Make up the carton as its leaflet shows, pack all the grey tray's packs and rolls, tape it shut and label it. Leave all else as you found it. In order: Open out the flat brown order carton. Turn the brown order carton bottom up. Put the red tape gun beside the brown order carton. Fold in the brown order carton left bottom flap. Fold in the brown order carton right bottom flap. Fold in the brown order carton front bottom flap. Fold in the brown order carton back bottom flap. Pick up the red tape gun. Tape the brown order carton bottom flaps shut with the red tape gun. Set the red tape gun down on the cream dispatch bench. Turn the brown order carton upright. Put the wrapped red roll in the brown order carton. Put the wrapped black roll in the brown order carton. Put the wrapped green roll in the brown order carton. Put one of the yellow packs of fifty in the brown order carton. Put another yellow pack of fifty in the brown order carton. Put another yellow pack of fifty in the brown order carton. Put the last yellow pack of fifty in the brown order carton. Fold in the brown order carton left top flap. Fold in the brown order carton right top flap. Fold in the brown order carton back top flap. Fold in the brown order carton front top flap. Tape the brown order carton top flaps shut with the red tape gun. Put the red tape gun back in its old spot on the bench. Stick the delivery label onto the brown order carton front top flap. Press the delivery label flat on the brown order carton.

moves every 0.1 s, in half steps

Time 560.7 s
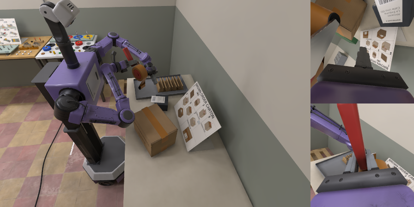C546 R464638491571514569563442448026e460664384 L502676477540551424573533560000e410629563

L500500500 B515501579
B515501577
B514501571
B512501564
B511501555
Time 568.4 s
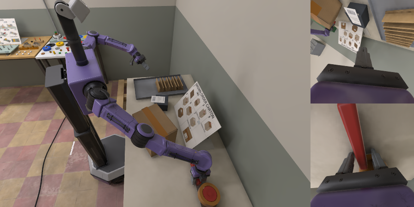C546 R564733320503599483598500518052e485647343 L487677521566550444544535583015e371629569

R502398501 L490572412452458509500
R499400502 L488572413452456509500
R497432501 L489572415449454510500
R500468500 L490574416449454510500
L492570421449454510500
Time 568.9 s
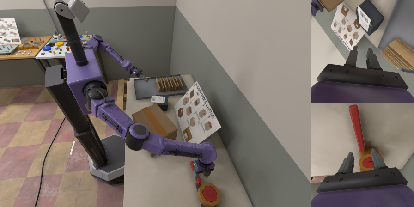C546 R563715321503598482598500519052e481637336 L485693501581535453513568572030e377638569

L493566424447454509500
L493560430446454508500
L491558434445454505500
L490554440446456503500
L490552445446456503500
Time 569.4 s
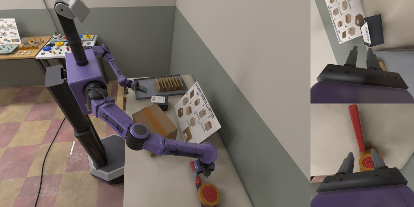C546 R564715320503598482598500519052e482637336 L483707485593524472488592537030e388659562

L491550447446456502500
L492546450451458501500
L494530466466470502500
L496514485484486501500
hold
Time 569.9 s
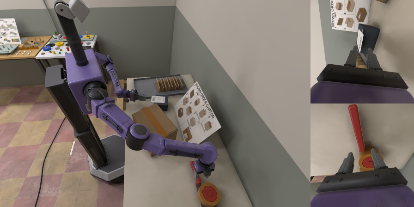C546 R564715320503598482598500519052e482637336 L482716476598519492481598502030e393675551

hold
hold
hold
hold
L525502498
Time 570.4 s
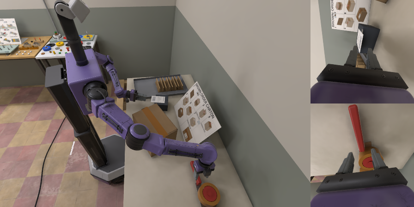C546 R564715320503598482598500519052e482637336 L482716476598519491481598502030e393675551

L550504497e526506486
L566504495
L562502496
L550500497
L537500497
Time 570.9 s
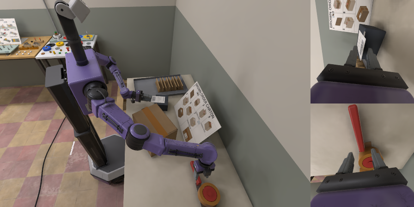C546 R564715320503598482598500519052e482637336 L494717475598519491481598502030e400676548

L523500498
L512500499
hold
hold
L500500500500500500470
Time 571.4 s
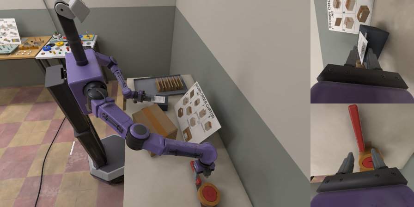C546 R564715320503598482598500519052e482637336 L498717475598519491481598502030e403676547

hold
hold
hold
hold
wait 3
R476476537505496503500 L491504500
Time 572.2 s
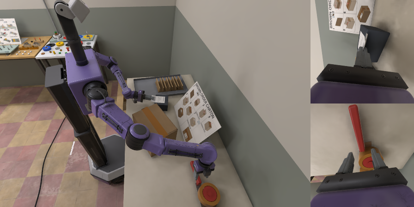C546 R564715320503598482598500519052e482637336 L498716475598518491482598502000e403676546

R453454573514490504500 L481504502
R435438598517486506500 L465502504
R429432601517484506480 L447502504
R429430606517484506500 L429500507
R429428606517484506500 L421498508e451500521
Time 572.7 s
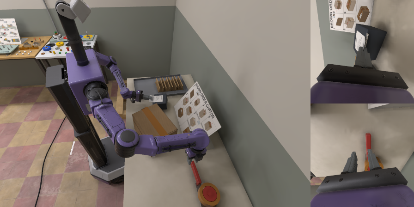C546 R552703340501600493596501529032e470632325 L492716476598518491482598501000e399675549

R430432604516484508500 L420494507
R430434602516484508500 L431490506
R434438599518484508500 L438480504
R434436599518484508500 L443466504
R431434600518484508500 L454444503
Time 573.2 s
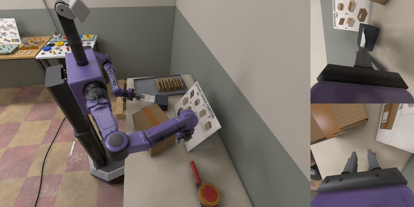C546 R536688363496600506591501541032e463631321 L475713477598520491481598502000e388674554

R430432602516484508500 L470424497500504496500
R430434602516484508500 L502402468500520480500e497478516
R437438597516486508500 L529390437501536465500e520480509
R458458567513490506500 L543384416502548457500e542480504
L544386410505554456500e558472503
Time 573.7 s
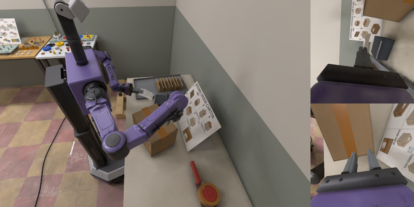C546 R521674385490598517586500551032e463629321 L476691468596503473499600504000e390668557

R494496508 L544388406508554460500e569468499
L545396402509554467500e580464493
L551414396512552479500e595462480
L557440387513550491500
L563466379514546504500
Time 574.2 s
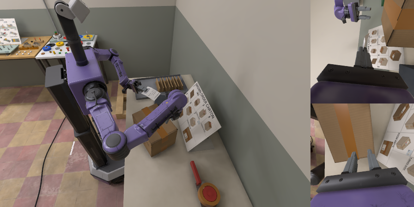C546 R521674386489598518586500551032e464630321 L487669445576486436524597506000e409661554

L565488374514542517500
L567502375513536528500
L568508377514530537500
L567518379512522545500
L563524388512516545500
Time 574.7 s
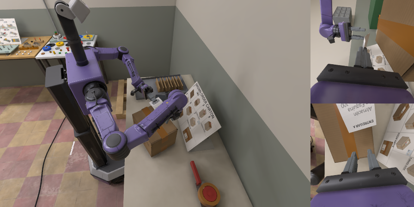C546 R521674386489598518586500551032e464630321 L502669417556507417505599511000e436646536

L542520425507508532500
L520510465504504515500
hold
hold
hold
